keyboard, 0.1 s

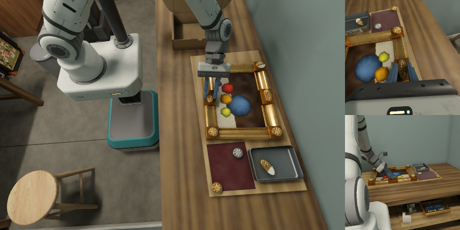R 117 563 315, -5 74 -67, -100 1 9, 25. Base. Camera 617, -5 92 38, 100 6 0

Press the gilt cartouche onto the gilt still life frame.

> a1 f3 s1 x25
